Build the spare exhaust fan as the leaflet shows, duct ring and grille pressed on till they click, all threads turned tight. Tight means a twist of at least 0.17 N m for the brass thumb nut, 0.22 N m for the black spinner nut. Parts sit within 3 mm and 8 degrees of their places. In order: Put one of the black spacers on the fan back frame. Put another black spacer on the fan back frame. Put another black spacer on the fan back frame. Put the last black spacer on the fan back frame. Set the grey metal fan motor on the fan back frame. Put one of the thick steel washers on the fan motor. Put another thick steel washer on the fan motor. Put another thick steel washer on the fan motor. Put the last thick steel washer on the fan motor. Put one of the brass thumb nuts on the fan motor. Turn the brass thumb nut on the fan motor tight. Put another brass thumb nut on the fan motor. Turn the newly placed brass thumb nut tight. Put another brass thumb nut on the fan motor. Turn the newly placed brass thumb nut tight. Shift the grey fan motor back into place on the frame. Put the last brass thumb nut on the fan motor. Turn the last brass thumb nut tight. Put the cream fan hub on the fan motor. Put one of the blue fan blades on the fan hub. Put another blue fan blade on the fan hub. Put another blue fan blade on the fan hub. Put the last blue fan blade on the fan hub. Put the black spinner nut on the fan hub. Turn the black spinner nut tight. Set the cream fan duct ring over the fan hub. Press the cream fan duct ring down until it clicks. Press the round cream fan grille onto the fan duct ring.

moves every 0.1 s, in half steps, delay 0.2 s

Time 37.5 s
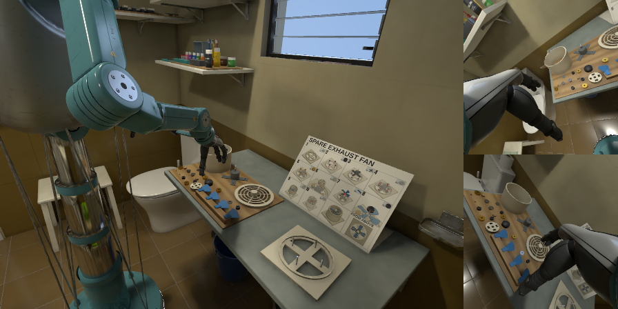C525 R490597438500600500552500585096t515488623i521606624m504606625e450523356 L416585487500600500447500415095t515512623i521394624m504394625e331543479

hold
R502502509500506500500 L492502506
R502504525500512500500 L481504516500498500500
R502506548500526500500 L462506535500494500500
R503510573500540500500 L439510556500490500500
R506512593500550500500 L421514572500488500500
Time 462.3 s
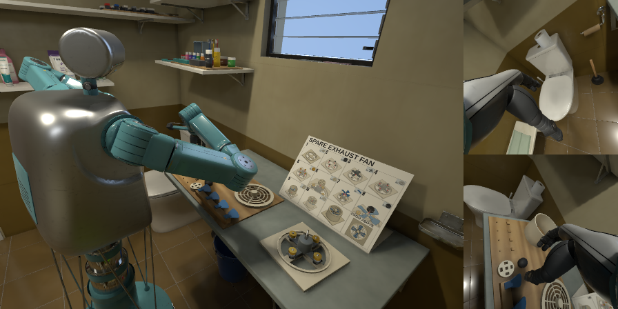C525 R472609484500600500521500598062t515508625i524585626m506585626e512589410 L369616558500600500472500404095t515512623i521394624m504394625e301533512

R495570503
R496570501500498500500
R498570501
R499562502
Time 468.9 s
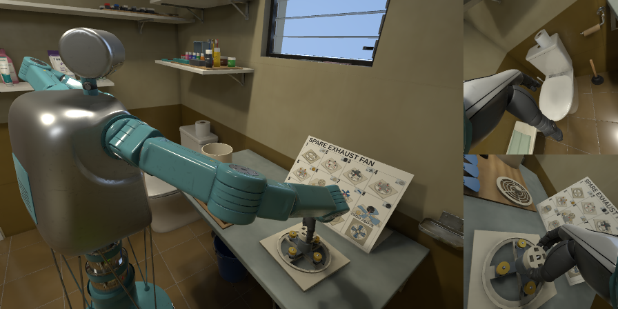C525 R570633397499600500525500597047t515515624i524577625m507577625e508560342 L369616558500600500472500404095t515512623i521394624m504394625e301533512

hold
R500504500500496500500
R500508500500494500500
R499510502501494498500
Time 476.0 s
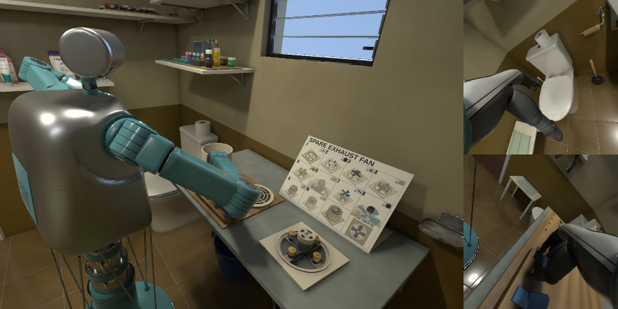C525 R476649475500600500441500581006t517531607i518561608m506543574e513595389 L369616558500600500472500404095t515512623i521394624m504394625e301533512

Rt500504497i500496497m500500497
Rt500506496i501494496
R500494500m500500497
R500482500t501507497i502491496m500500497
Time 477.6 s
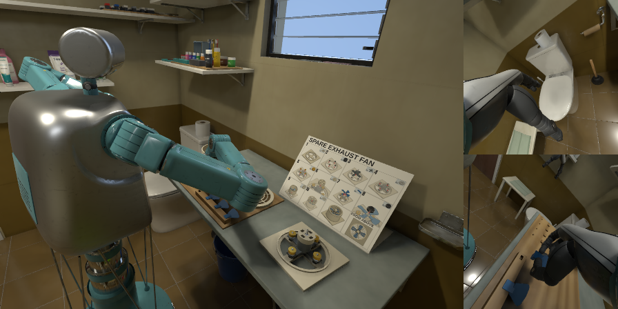C525 R480629471500600500448500585005t518532607i519560608m506544564e517586384 L369617558500600500472500404095t515512623i521394624m504394625e301533512

R592490419500544500500
R597494416500546500500
R597496416498546499500
R597498416498546499500
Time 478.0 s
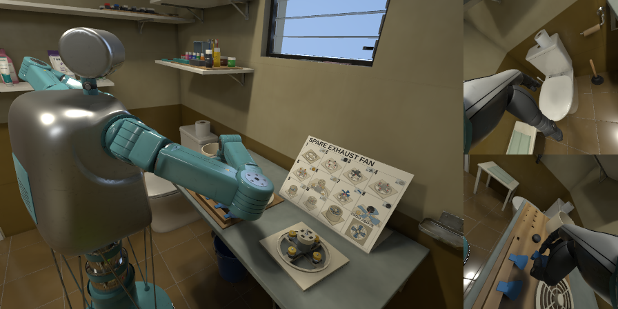C525 R496624458500600501472499596006t518532607i519560608m506545563e517577364 L369616558500600500471500404095t515512623i521394624m504394625e301533512

R597500416500546500500
R597500416500548500500
R597500416498548499500
R597500416498546499500
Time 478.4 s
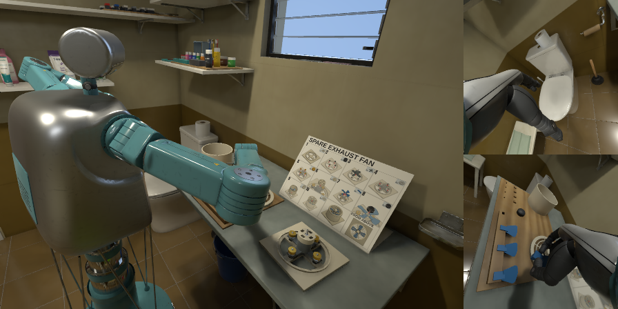C525 R516624440499600500505500600006t518532607i519560608m506545563e510563345 L369616558500600500472500404095t515512623i521394624m504394625e301533512

R597502416500546500500
R597502416501546498500e477476477
R597504416499546498500e482484483
R596502418499546498500
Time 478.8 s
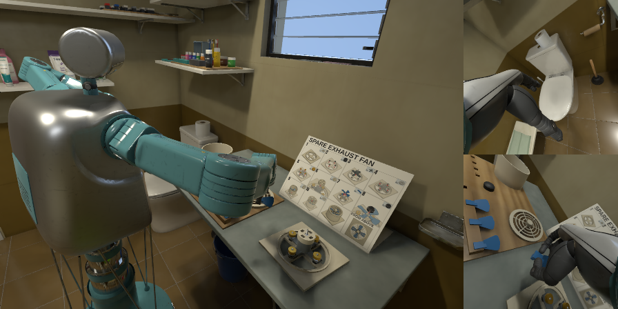C525 R537624423499600500539500592006t518532607i519560608m506545563e504551337 L369616558500600500472500404095t515512623i521394624m504394625e301533512

R597506416498546499500
R596504418500546500500
R586508426500542500500
R568514439500534500500
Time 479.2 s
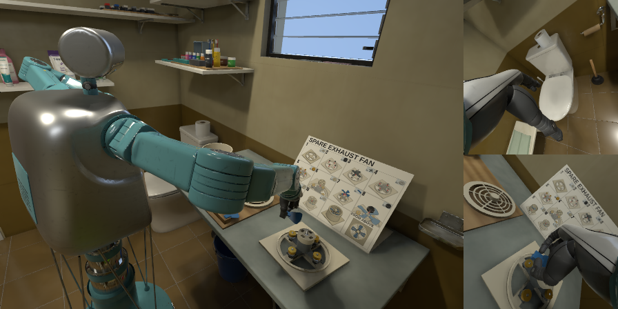C525 R558624405500600500567500574006t518532607i519560608m506545563e501549334 L369617558500600500472500404095t515512623i521394624m504394625e301533512

R546520460499522498500
R524524481499512498500
R508520494
R502514499
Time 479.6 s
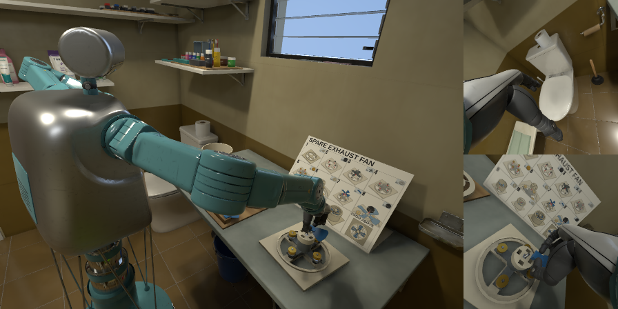C525 R572627392500600500583500555006t518532607i519560608m506545563e502550335 L369616558500600500472500404095t515512623i521394624m504394625e301533512

R500508500
hold
hold
hold
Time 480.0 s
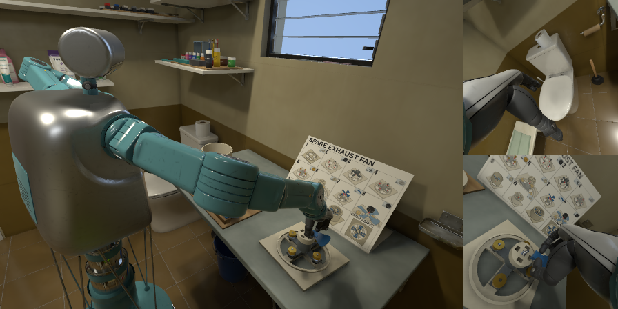C525 R573630392500600500584500553006t518532607i519560608m506545563e503552336 L369616558500600500472500404095t515512623i521394624m504394625e301533512

R499502502499500502500
R499506502500502506500
R499510502
R502510501501502504500
R500510500
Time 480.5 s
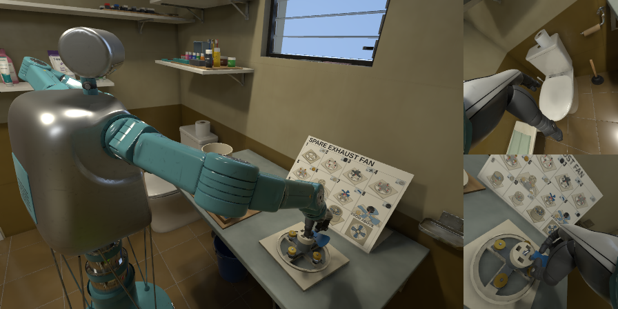C525 R573631392498600500585502553006t518532607i519560608m506545563e504552337 L369616558500600500472500404095t515512623i521394624m504394625e301533512

R499508502
hold
R500502500
hold
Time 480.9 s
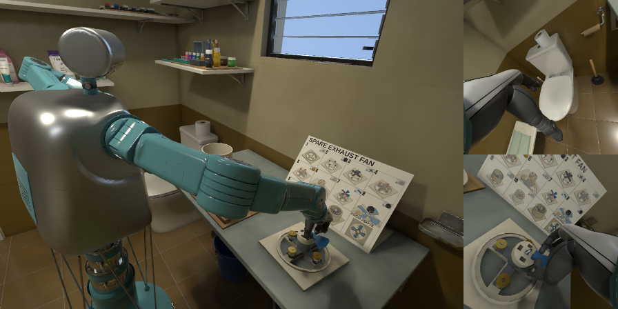C525 R573633392496600501585503552006t518532607i519560608m506545563e504553337 L369616558500600500472500404095t515512623i521394624m504394625e301533512

hold
hold
R500508500t500510495i501489495
R500514500t500508496i501492496
R500512500t500503499i500497499
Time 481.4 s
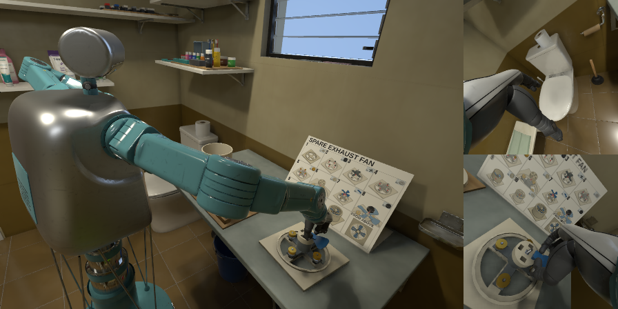C525 R573633392496600501585503552006t518532607i519560608m506545563e504553337 L369616558500600500472500404095t515512623i521394624m504394625e301533512

R500506500t501499500i501500500
Rt500498500i500502500
R500498500t500497500
R500486500t500497500i500505500m500500501
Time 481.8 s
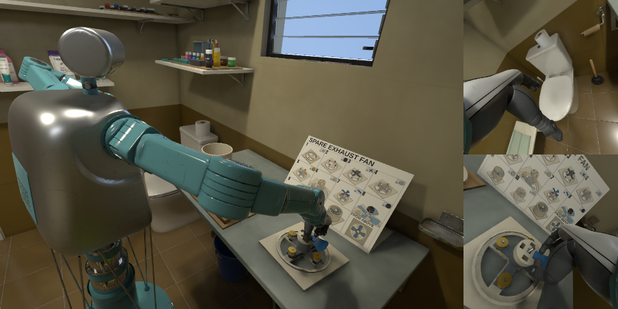C525 R573635392496600501585503552006t518531607i519560609m506545563e505554338 L369616558500600500472500404095t515512623i521394624m504394625e301533512

R498468501500498500500t499496500i499506499m500499506
R484452512500490500500t500497499m500498507
R463446529500480500500m500499507
R437460551500466500500m500500506
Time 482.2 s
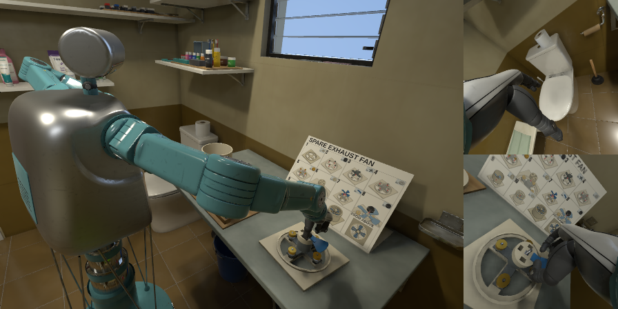C525 R573631392496600500584503553013t517527607i518566608m506544566e504553337 L369616558500600500472500404095t515512623i521394624m504394625e301533512

R414480568500454500500
R403492578500448500500
R400496579501446498500
R400498579500446500500m500500501
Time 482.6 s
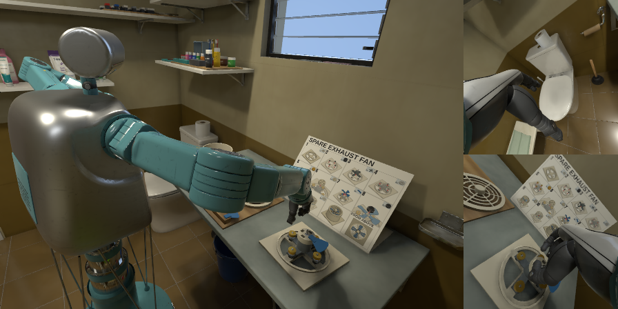C525 R558624404497600499567503574014t517526606i517567608m506543573e501549335 L369616558500600500472500404095t515512623i521394624m504394625e301533512

R400500579502446501500
R402504579502446501500
R401506577502446501500
R400508579502446501500
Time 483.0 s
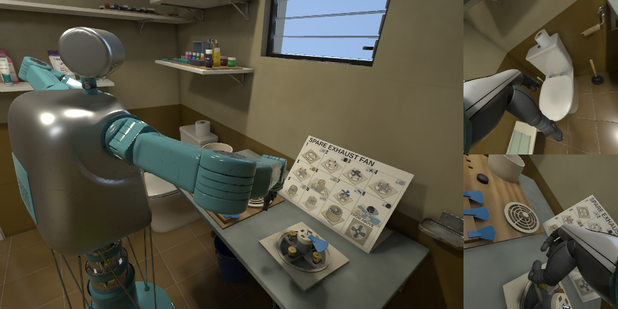C525 R537624420499600499534502594014t518526606i517567608m506543574e503550336 L369616558500600500472500404095t515512623i521394624m504394625e301533512

R403514578502448501500
R405520578502448501500
R405524576500448500500e536566566
R405530576500448500500
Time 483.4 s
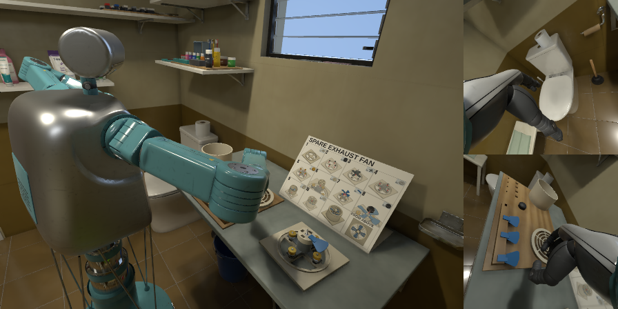C525 R517626436500600499496501600014t518526606i517567608m506543574e508559342 L369616558500600500472500404095t515512623i521394624m504394625e301533512

R406534574502450501500
R412538567502454501500
R421534562502458501500
R442528547502468501500
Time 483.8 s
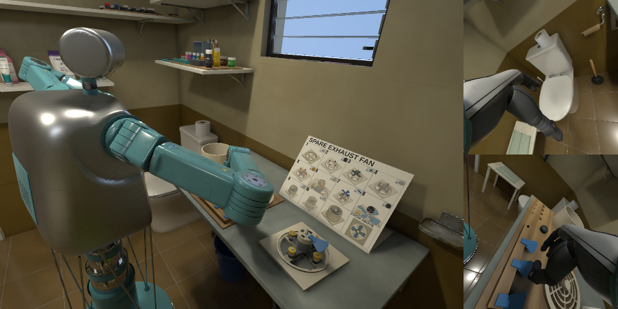C525 R497633452500600499459500591014t518526606i517567608m506543574e515574358 L369616558500600500472500404095t515512623i521394624m504394625e301533512

R463518529502480501500
R484508512500492500500
hold
hold
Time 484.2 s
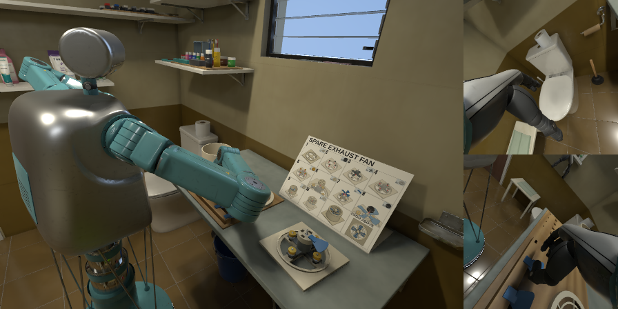C525 R486638460500600500442500581014t518526606i517567608m506543574e516584372 L369616558500600500472500404095t515512623i521394624m504394625e301533512

hold
R500514500
R499528502
R499538502
R500540500
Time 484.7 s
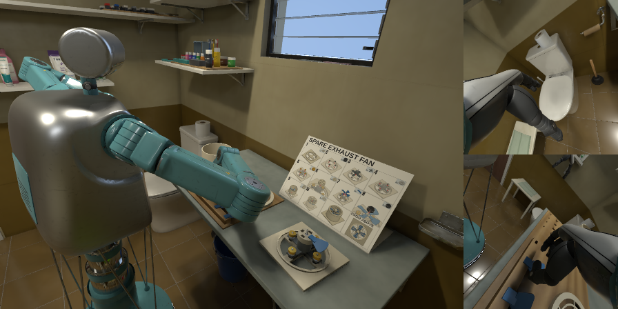C525 R486639460500600500442500581014t518526606i517567608m506543574e516585373 L369616558500600500472500404095t515512623i521394624m504394625e301533512

R500536500
R500530500t500503500i500497500
R500518500t500505500i500495500
R500508500
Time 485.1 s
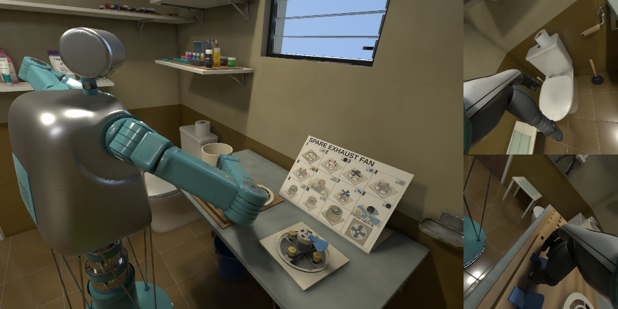C525 R486647461500600500442500581014t518526606i517567608m506543574e515588373 L369616558500600500472500404095t515512623i521394624m504394625e301533512

Rt500503500i501495500
Rt500502500i501495500
Rt500502500i501495500
Rt500499500i500499500
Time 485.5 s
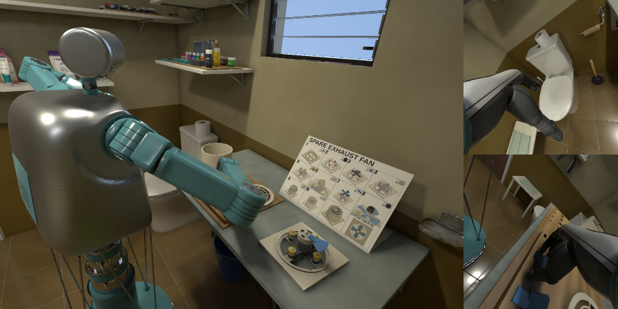C525 R486649461500600500442500581007t518531606i518562608m506543574e515589374 L369616558500600500472500404095t515512623i521394624m504394625e301533512

Rt500501499i500498498m500500499
Rt500504498i500495497m500500497
Rt501506497i501494496
R500494500m500500497
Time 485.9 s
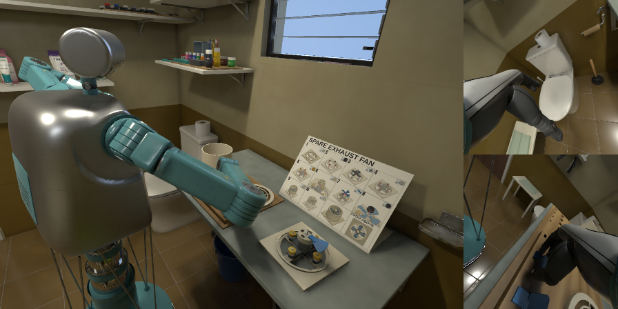C525 R486649461500600500442500581006t518530606i518560608m506543574e515589374 L369616558500600500472500404095t515512623i521394624m504394625e301533512

R500482500t500507497i501492497m500500497
R500468500m500500497
R504462499500504500500m500500497
R517460492500516500500
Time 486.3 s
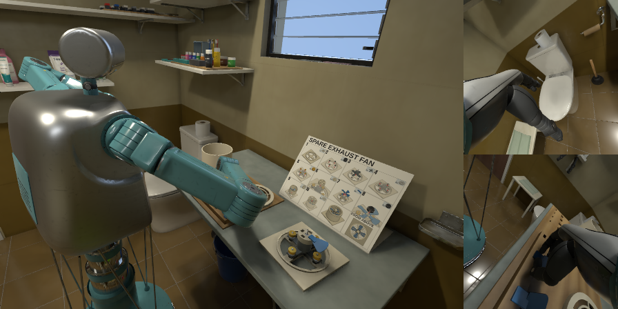C525 R486648461500600500442500581005t518531607i518560608m507543570e515588373 L369616558500600500472500404095t515512623i521394624m504394625e301533512

R536462483500534500500i502492496m500500497
R558462470500554500500
R577464460500574500500m500500497
R587466453500586500500
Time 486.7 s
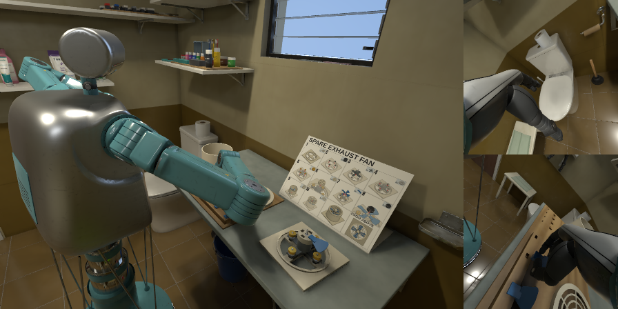C525 R489639459500600500452500588005t518531607i518560609m507543567e516584369 L369617558500600500472500404095t515512623i521394624m504394625e301533512

R590470450500590500500
R589476447500590500500t501507496m500501499
R583482444500590500500
R582486439500592500500
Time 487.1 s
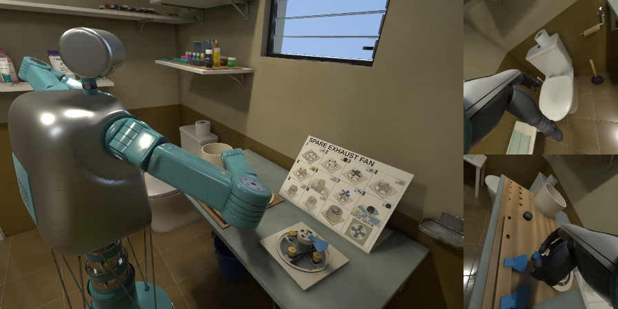C525 R507632450500600500509500600005t517531607i519559609m507543564e513574354 L369616558500600500472500404095t515512623i521394624m504394625e301533512

R581490437500592500500
R579494436500590500500
R575496435500590500500
R574498431500592500500
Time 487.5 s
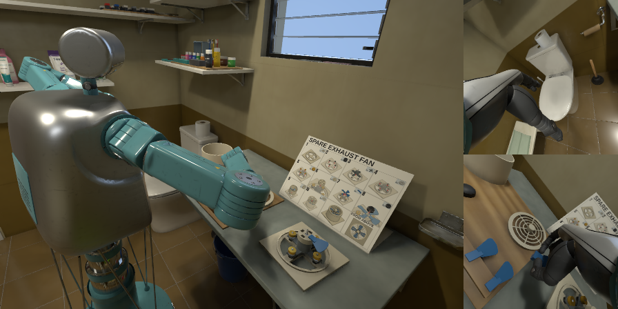C525 R525629437500600500568500573006t518531607i519560609m507544563e511567347 L369616558500600500472500404095t515512623i521394624m504394625e301533512

R573500428498592499500
R572504426498592499500
R568506425498592499500e508510515
R566506422498592499500
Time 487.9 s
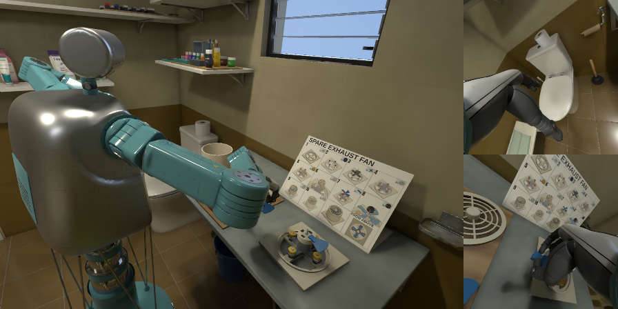C525 R541628423500600501599500517006t518531607i519560609m507544563e510566346 L369616558500600500472500404095t515512623i521394624m504394625e301533512

R564506422499590502500
R558508422499586502500
R550508430498576501500
R537508446498558499500
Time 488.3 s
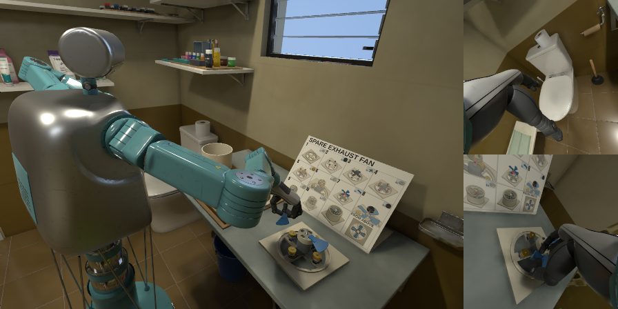C525 R555629407500600501588500452006t518531607i519560609m507544563e512568349 L369616558500600500472500404095t515512623i521394624m504394625e301533512

R524506465498538499500
R513504481500522500500
R506502491500512500500
R503500495500506500500
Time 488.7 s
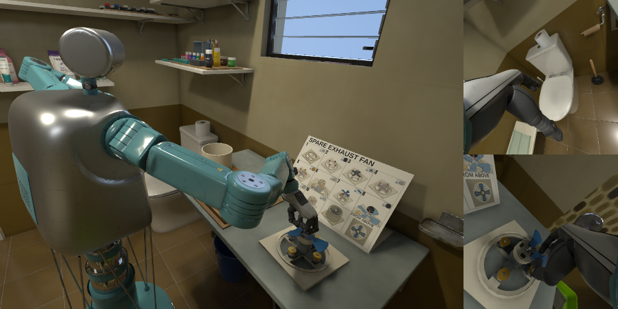C525 R564630395501600500559500420006t518531607i519560609m507544563e513571352 L369616558500600500472500404095t515512623i521394624m504394625e301533512

hold
hold
hold
R500504500
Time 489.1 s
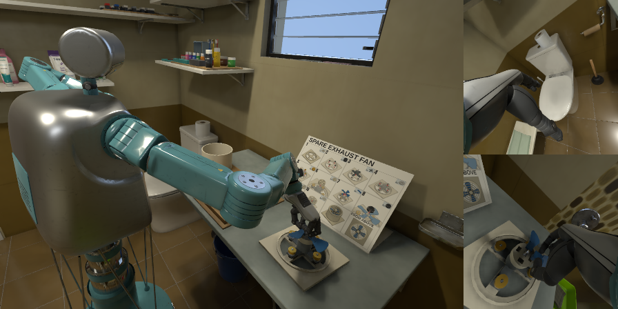C525 R565630393500600500554500416006t518531607i519560609m507544563e513571353 L369616558500600500472500404095t515512623i521394624m504394625e301533512

R498508499502502499500
R499512498505502497500
R499510498
R498510499
R500508500
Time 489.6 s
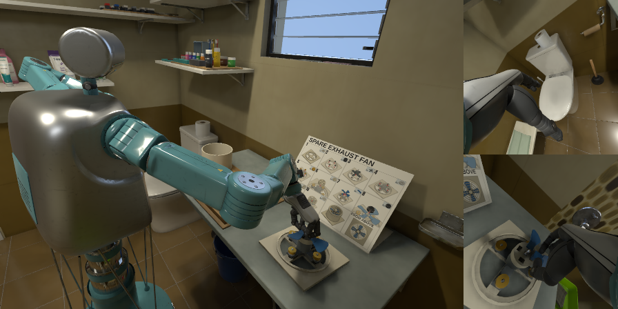C525 R565632393501600502554501416006t518531607i519560609m507544563e513571352 L369616558500600500472500404095t515512623i521394624m504394625e301533512

hold
R500502500
hold
hold
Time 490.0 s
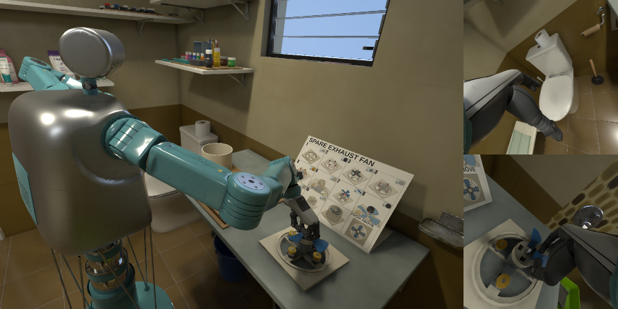C525 R564633393502600502554501416006t518531607i519560609m507544563e513571352 L369616558500600500472500404095t515512623i521394624m504394625e301533512

hold
R500502500t501510494i501490494m500501499
R500506500i501489494
R500510500500502500500t501511494
R501510498t501508496i502492496
R501508498t500503499i501497499
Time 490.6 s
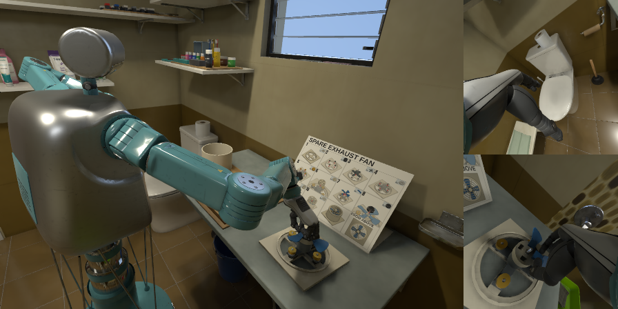C525 R564634393502600502554501416006t518531607i518560609m507545563e513572352 L369616558500600500472500404095t515512623i521394624m504394625e301533512

Rt500499500i500501500
R500502500t500498500
R500500500t500497500i500503500
R500492500t499496500i499506500m500499502
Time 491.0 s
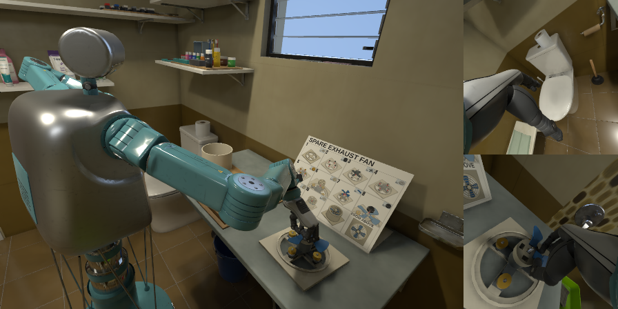C525 R564635393502600502553501415006t518531607i519560609m507545562e513572352 L369616558500600500472500404095t515512623i521394624m504394625e301533512

R500482500t499495500i499507499m500498506
R500476500t499498499m500498507
R500476500m500499507
R500486500m500500506
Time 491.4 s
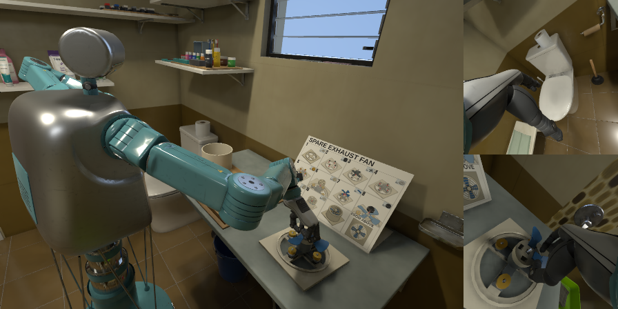C525 R564634393502600502553501415013t518527607i518565608m507544565e513572352 L369616558500600500472500404095t515512623i521394624m504394625e301533512

hold
hold
R500500500
R500496500
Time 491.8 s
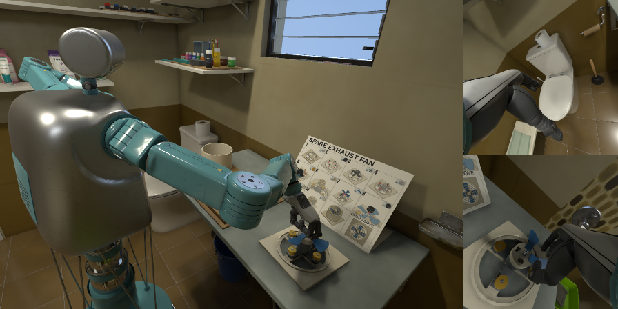C525 R564631393502600502553501415014t517526606i517568608m507543573e513570352 L369616558500600500472500404095t515512623i521394624m504394625e301533512

R500492500m500500501e498494499 L500502500e499502504
R500488500 Le497502505
R500484500e498490499 Le497502505
R500480500e496490499 Le498502506
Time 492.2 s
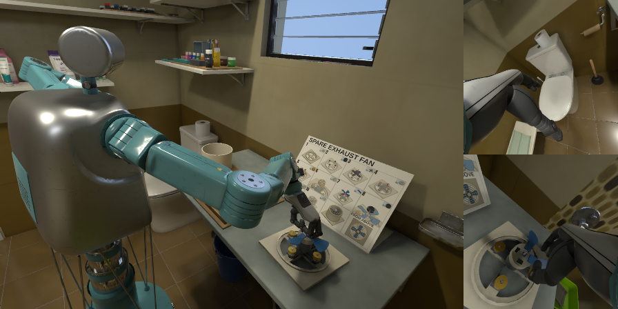C525 R564629393502600502553501415014t517526606i517568608m507543574e513570352 L369617558500600500472500404095t515512623i521394624m504394625e301533512

R500476500e496486499 Le498502508
R500472500e496480501 Le497500510
R500468500e494478500 Le497500510
R500466500e494476500 Le497500510
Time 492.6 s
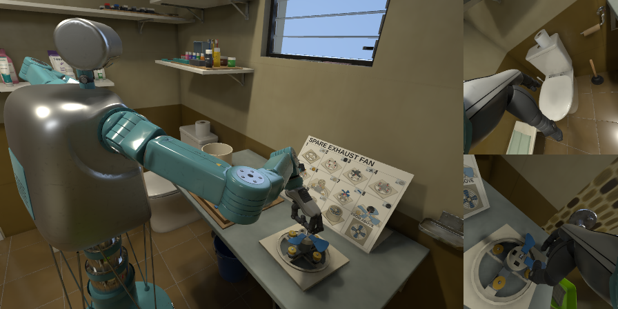C525 R564625393502600502553501415014t517526606i517568608m506543574e512567352 L369617558500600500472500404095t515512623i521394624m504394625e301534514

R500464500e494474500 Le498500508
R500460500e496470501 Le500500506
R500458500e496470501 L500502500e500498506
R500456500e494470500 Le501498504
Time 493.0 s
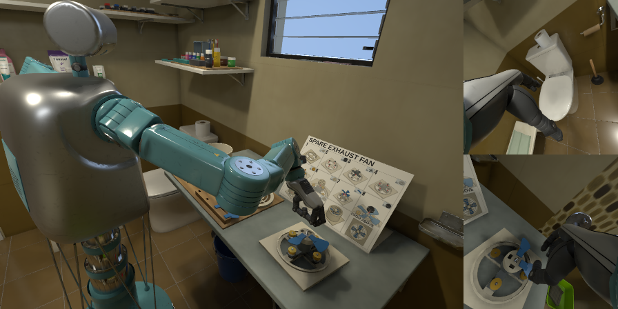C525 R564617393502600502553501415014t517526606i517568608m506543574e511562352 L369617558500600500471500404095t515512623i521394624m504394625e300533515

R500454500e494468500 Le501496504
R500454500e496466501 Le501496502
R500456500e496468501 Le501496502
R500454500e496470501 Le504494501
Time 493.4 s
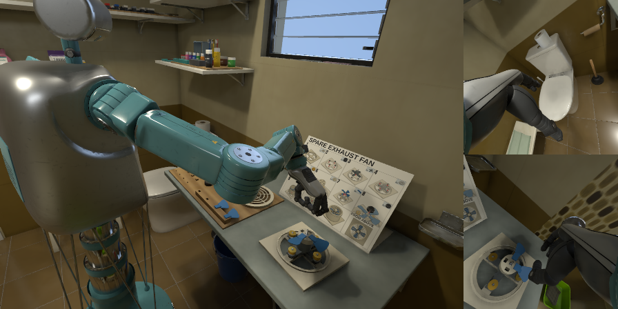C525 R564608393502600503553501415014t517526606i517568608m506543574e510556352 L369617558500600500472500404095t515512623i521394624m504394625e300533516

R500456500e496470501 Le504492501
R500460500e495470503 Le504492499
R500462500e495470503 Le504492499
R500462500e495470503 Le505492497
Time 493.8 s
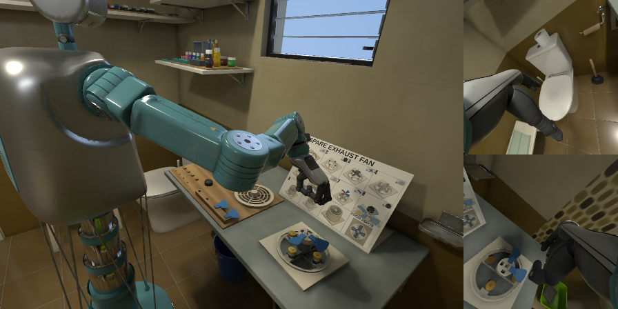C525 R564598393502600502553501415014t517526606i517568608m506543574e509549353 L369617558500600500472500404095t515512623i521394624m504394625e301532517

R500464500e495470503 L500498500e505492497
R500466500e495470503 Le505490497
R500468500e495474503 Le507492498
R500472500e495480503 Le505492497
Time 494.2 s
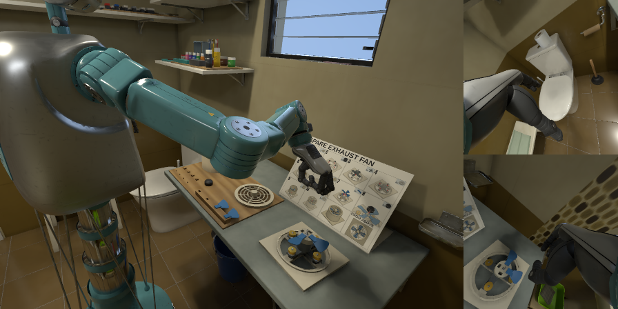C525 R564590393502600502553501415014t517526606i517568608m506543574e508543353 L369617558500600500471500404095t515512623i521394624m504394625e302530516

R499478502e495486503 Le505494497
R501482502e495490503 Le503494497
R500486500e497494503 L500498500
R500490500e496500501
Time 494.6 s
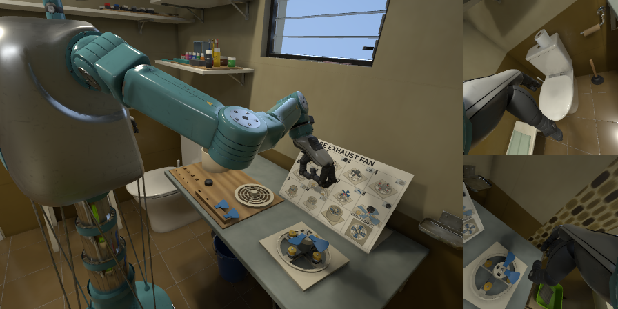C525 R564585393502600502553501415014t517526606i517568608m506543574e507538354 L369617558500600500472500404095t515512623i521394624m504394625e303529516

R500494500e497506503
Re498506501
hold
hold
